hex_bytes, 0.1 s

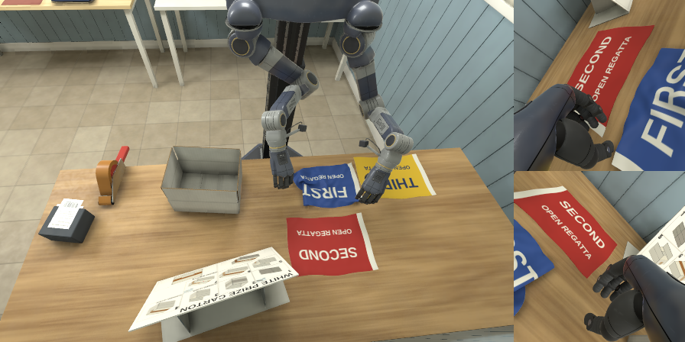R 127 812 489, 0 100 0, 31 0 -95, 31, tips 15 24 124, 21 70 125, 4 70 126, -12 70 122, -28 73 110. L 441 861 457, 0 100 1, 52 -1 86, 27, tips 15 -26 124, 21 -68 126, 4 -68 125, -12 -68 122, -28 -70 109. Base. Camera 1745, 3 84 54, 100 -3 0

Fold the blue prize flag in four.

800800800800800800AC88008008008008008008008008008008008008008008008127E57D17FF7F38C3B87800800800800800800800800800800800800800800800800800800
